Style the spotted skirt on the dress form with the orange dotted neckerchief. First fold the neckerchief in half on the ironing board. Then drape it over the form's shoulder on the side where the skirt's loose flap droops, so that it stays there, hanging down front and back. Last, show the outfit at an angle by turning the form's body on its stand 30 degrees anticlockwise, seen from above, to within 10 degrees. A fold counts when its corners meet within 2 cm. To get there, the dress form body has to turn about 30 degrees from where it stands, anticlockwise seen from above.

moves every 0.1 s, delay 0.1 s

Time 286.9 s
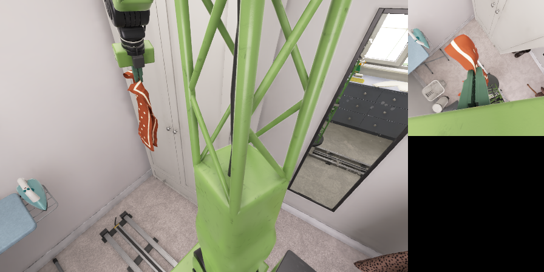C539 R438562411482594530586500552002e506462299

B490498455
B488497450
B486496446
B485495442
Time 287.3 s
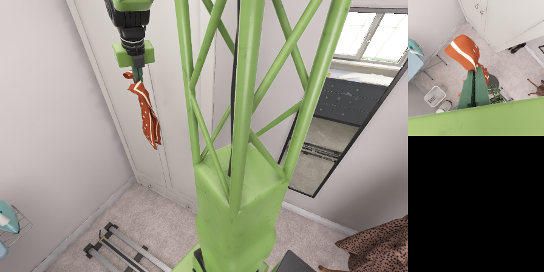C539 R438562411482594529585500552002e506462299

B483494438
B482493435
B481491432
B480489428
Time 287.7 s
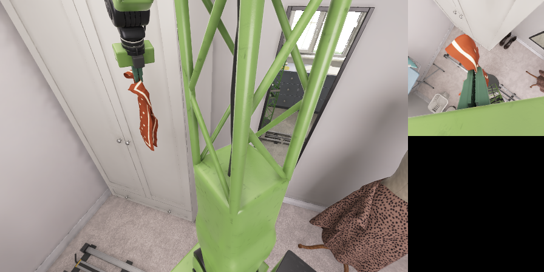C539 R438562411482594529585500552002e506462299

B479487425
B478485422
B477483420
B478480419
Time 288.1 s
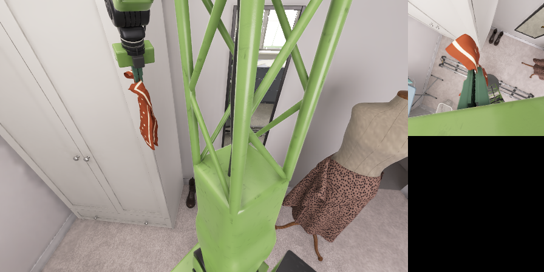C539 R438562411482594529585500552002e506462299

B479478417
B479477415
B480475415
B481473414
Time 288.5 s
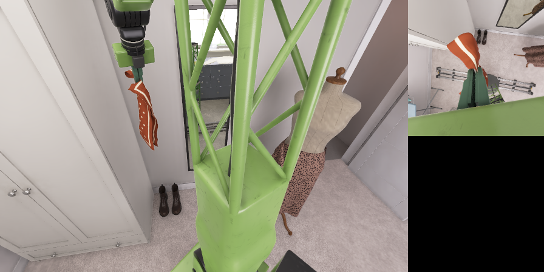C539 R438562411482594529585501552002e506462299

B483471414
B485470414
B487470415
B490470415
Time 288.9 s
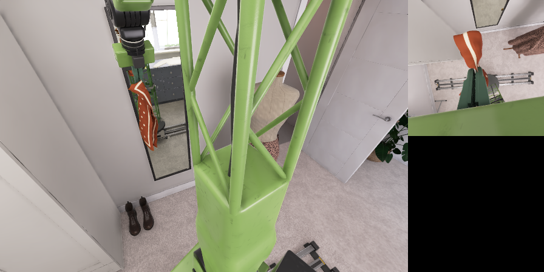C539 R438562410482594529585501552002e506462299

B492470416
B493471418
B496472420
B498473422
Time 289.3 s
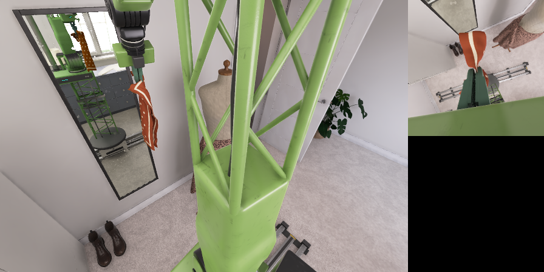C539 R438562410482594529585501552002e506462299

B499474424
B501476427
B502478430
B503480434
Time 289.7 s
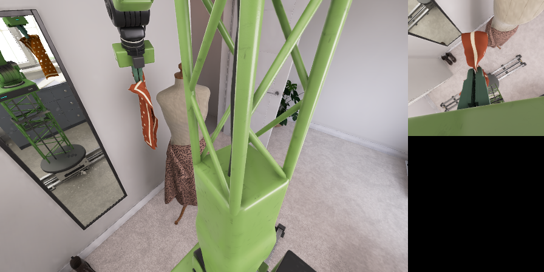C539 R438562410482594529585501552002e506462299

B504482437
B504484441
B504486445
B504488450
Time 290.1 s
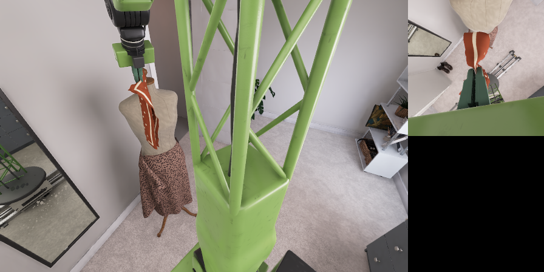C539 R438562410482594529585500552002e506462299

B504489454
B505491458
B504493463
B503494469
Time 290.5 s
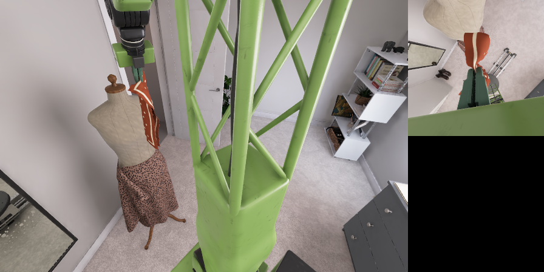C539 R438562410482594530585500552002e506462299

B503495474
B502496479
B502497484
B501498490
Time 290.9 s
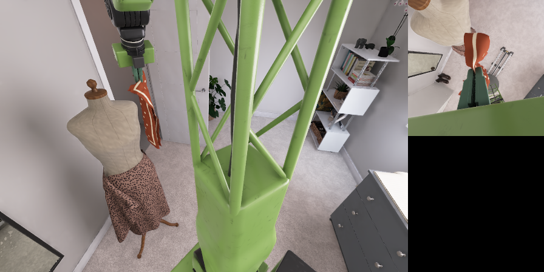C539 R438562410482594529585500552002e506462299

B500499495
hold
hold
hold
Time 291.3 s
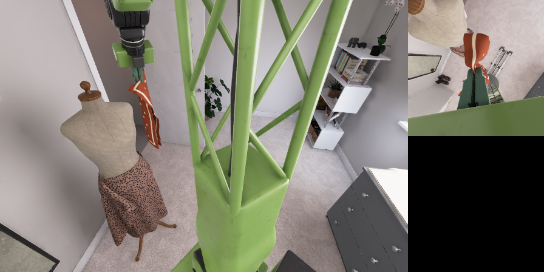C539 R438562411482594530586500552002e506462299

hold
hold
hold
hold
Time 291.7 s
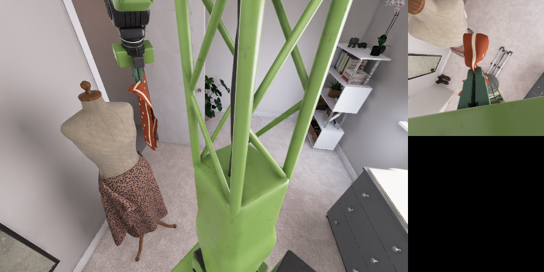C539 R438562411482594530586500552002e506462299

hold
R490501499499506502500
R478502497497512505500
R464504495494519508500
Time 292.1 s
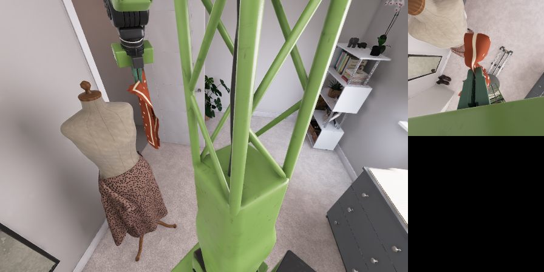C539 R437562410482594530587501549002e505462300

R455505494493524510500
R451506493492527511500
R450505493492528511500
R450505493491528510500
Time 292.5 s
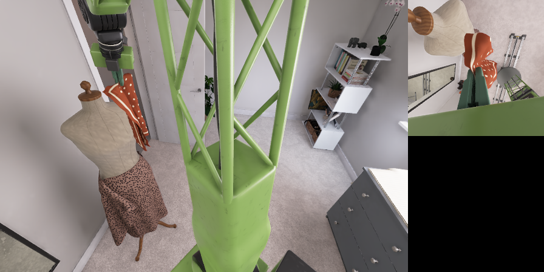C539 R419564408479594527597517516002e499463306

R449505493491527510500
R449506494491527510500
R451505493491528510500
R451506493491528510500
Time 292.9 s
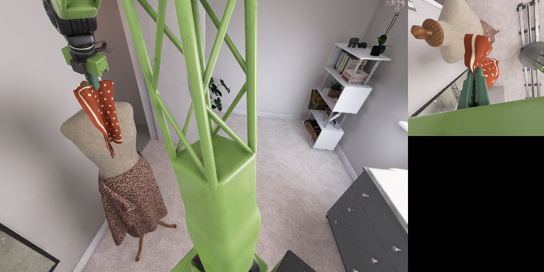C539 R397566405477594524592530473002e488465313

R453506494491527509500
R462504495493521507500
R473503496495515505500
R487500497497508503500
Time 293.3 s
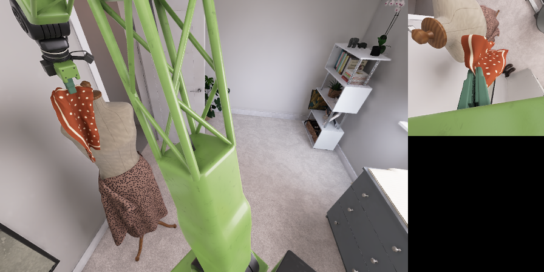C539 R378569402474594522570534437002e477468319

R496500499499503501500
hold
hold
hold
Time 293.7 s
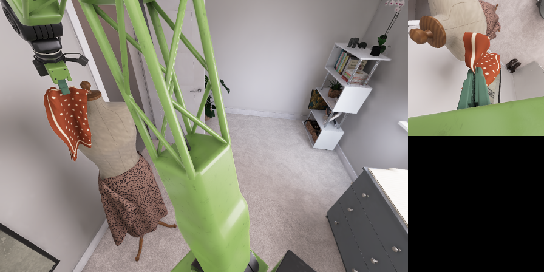C539 R374569401473594522564534432002e475468320

hold
hold
hold
hold
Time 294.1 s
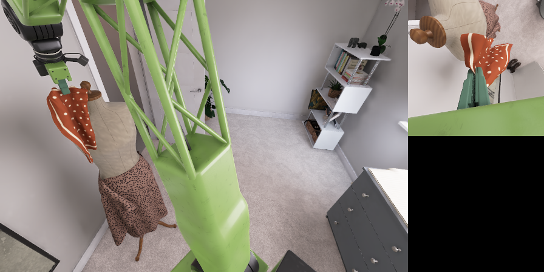C539 R374569401473594522565534432002e475468320

R499501501
R495507506
R489515513
R483522520
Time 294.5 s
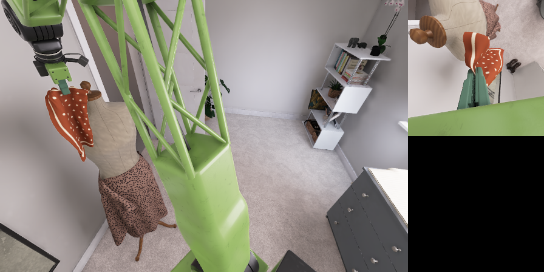C539 R373570403473594522565534432002e473469321

R479524524
R475520526
R471514527500500500500
R468506528500500499500
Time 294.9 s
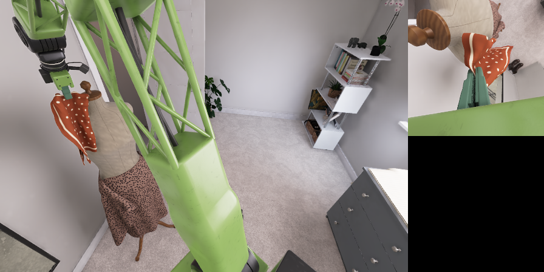C539 R365579412474594521565534432002e463474331

R467501528500500499500
R467499528499500499500
R468498528498500499500
R469501529498500498500
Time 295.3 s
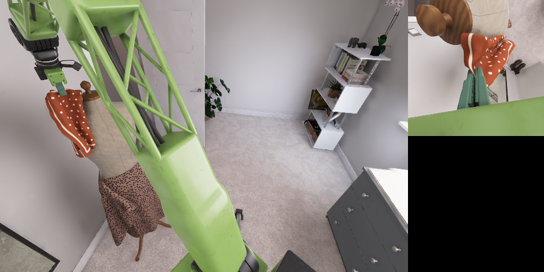C539 R350581424476595520565531431002e449482342

R471505530499500498500
R472511530499500498500
R475516529498500497500
R477522528498500497500
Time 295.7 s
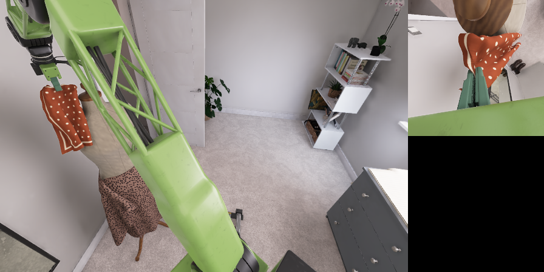C539 R337583437479596517567527431002e436493354

R480527527498500498500
R483530524498500498500
R486533521498500497500
R489538517498501497500
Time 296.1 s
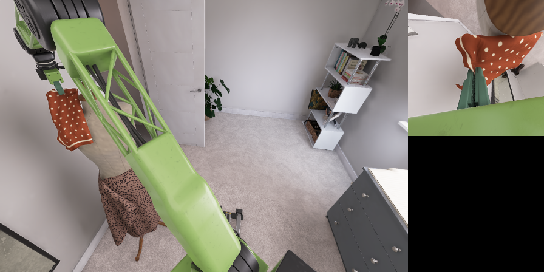C539 R329594448483598514568522430002e424506366

R493541513498501498500
R499542507498500498500
R503541502498500498500
R505535498499500498500
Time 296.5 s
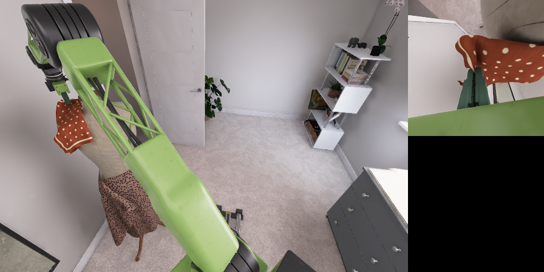C539 R326611454487599511568517429002e417517374

R505526497
R504513497499500499500
hold
R500500500
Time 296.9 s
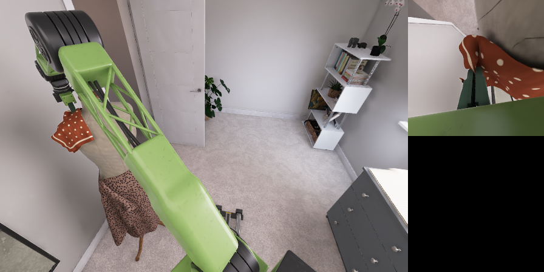C539 R327623454489599509569514429002e415520376

hold
hold
hold
hold
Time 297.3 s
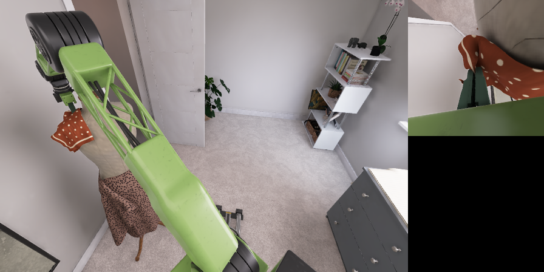C539 R327623453490599509569514429002e415520376

hold
R499499500500500500511
R499497501501500500525
R499496502
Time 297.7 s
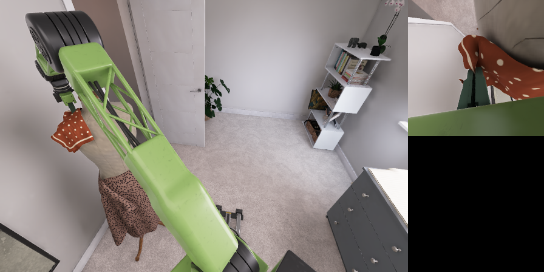C539 R327622453489599509569514429005e415520376

R499496501500500500521
R498497502
R498496502
R497488503
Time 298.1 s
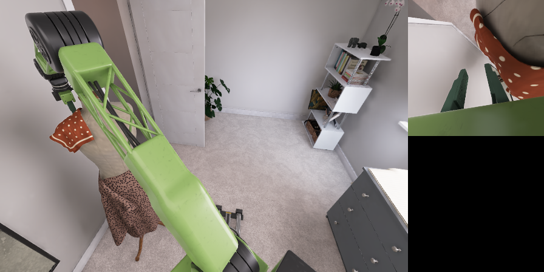C539 R327621454489599510569514429036e415520376

R496478504501500501500
R494465507502500502500
R493455508502499502500
R494450506503497502500
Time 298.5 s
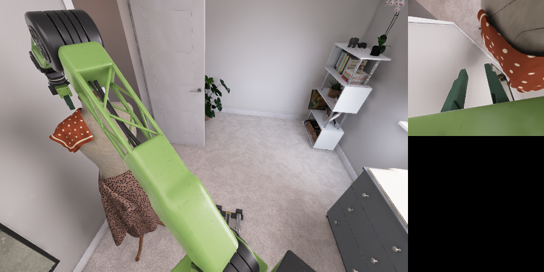C539 R325611456488599511568516429036e416519375

R498449502503495502505
R504448495503491501500
R509449492504488501507
R510451490505487501500
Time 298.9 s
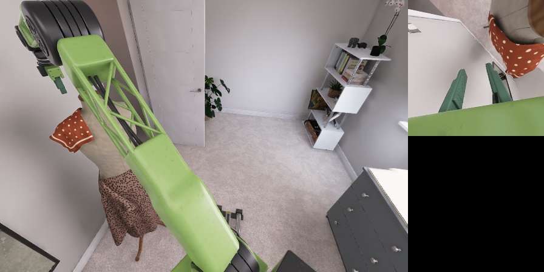C539 R324589457485598514574521436041e419513372

R511451489505487500503
R512451488505486499500
R515454489505483499506
R526464488507477498500
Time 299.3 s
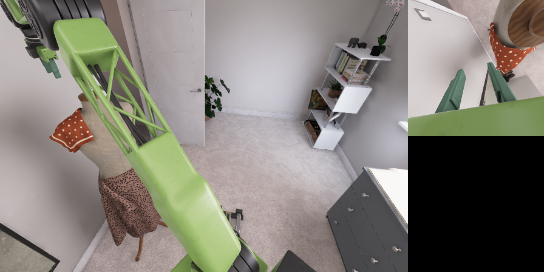C539 R329568452481597518585525454047e427503364

R538475488508471496505
R544486488509468495500
R546494489510467494505
R546498489510467493500
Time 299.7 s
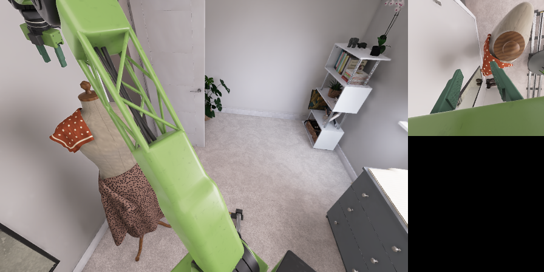C539 R343556447478595521597524494058e442491355

R545497489510469493500
R537498492508474494503
R526499494506481496500
R512501497503490497500
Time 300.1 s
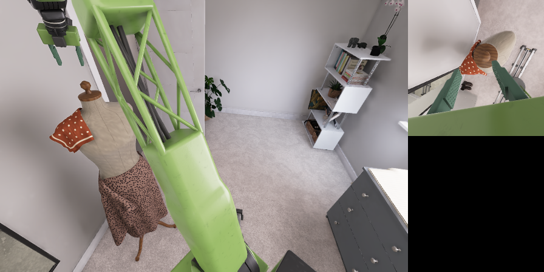C539 R362555443476594524591512541066e457480346

R504501499
hold
hold
R499509503501501499500
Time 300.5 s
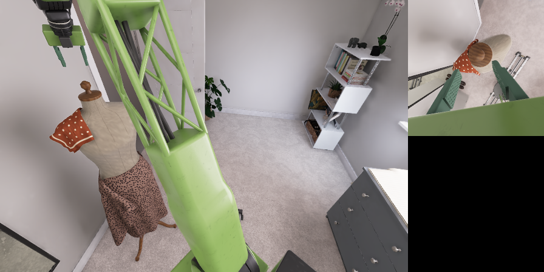C539 R365555442476594525587509549066e460479344

R497521506502501498500
R494535511502501497500
R493542513503501496500
R494540513503501496500
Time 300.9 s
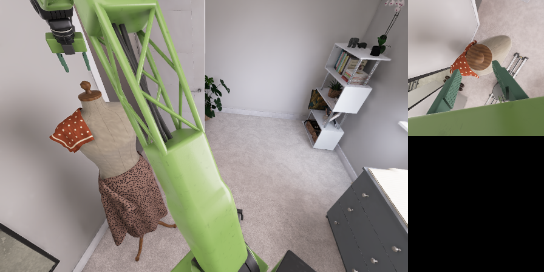C539 R364564445479594527588506548066e456481347

R494534510502501497500
R496528508
R496524508
R497521507
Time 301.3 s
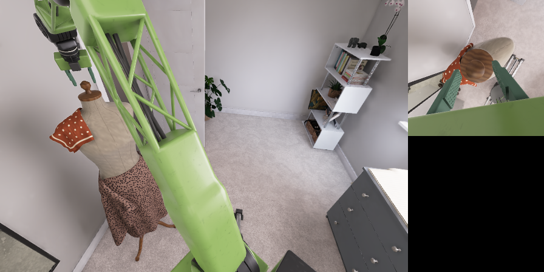C539 R362579449484594530588500547066e450485352

R497518506
R498511503
R499504501
hold
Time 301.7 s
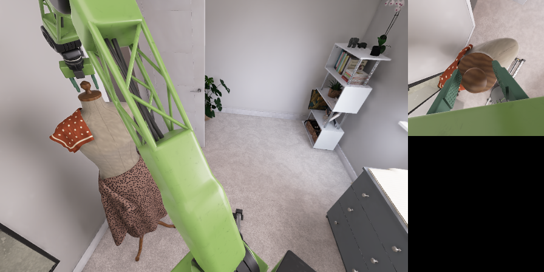C539 R361587452484594530588500547066e447488355

hold
R500500500500500500479
hold
hold
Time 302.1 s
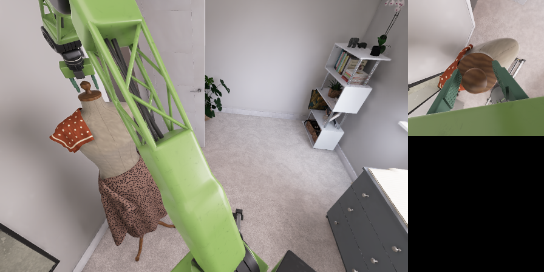C539 R361587452484594530588500547066e447488355

hold
hold
hold
R501500500500500500479
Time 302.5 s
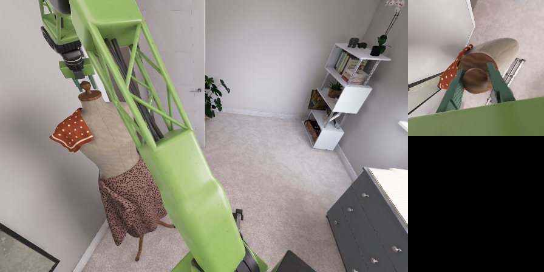C539 R360587452484594530588500547046e447488355

hold
hold
R501499501
R502499501500500500490
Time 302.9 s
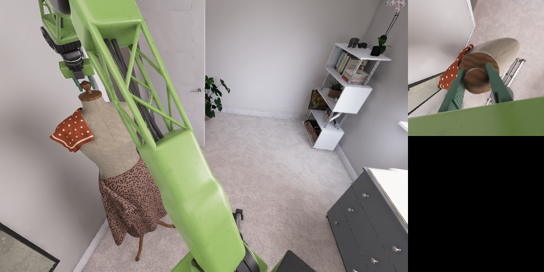C539 R360587452484594530588500547041e447488355

R501499501500500500490
R501499500500500500490
hold
hold
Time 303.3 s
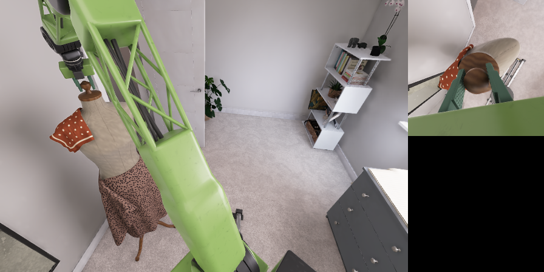C539 R360587452484594530588500547041e447488355

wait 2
R501499501500497500500
R501499501500494500500
R500499500500489500500
R500499500500486500500
R500499500500485500500
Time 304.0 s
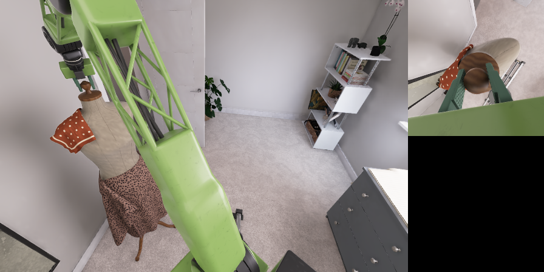C539 R360587451481594529584500554041e448488356

R500499500501484500500
R500499500501483500500
R500499500500484500500
R501499500500486500500
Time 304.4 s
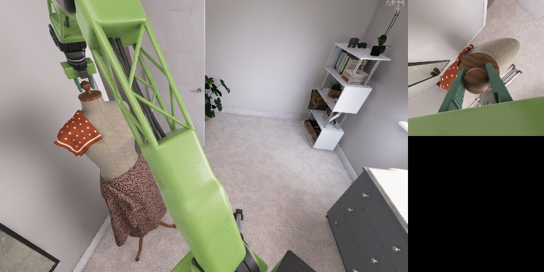C539 R359587451475594523569500573041e449488357

R501499500500487500500
R501499500500490500500
R502499501500494500500
R502499501500497500500
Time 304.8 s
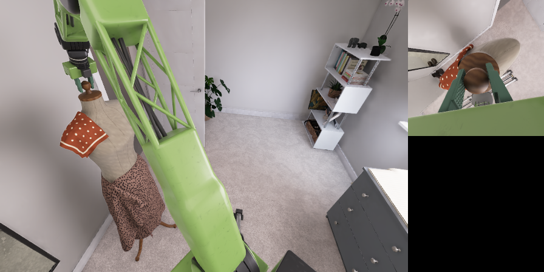C539 R359587450471594518555500584041e450488358

hold
hold
hold
hold
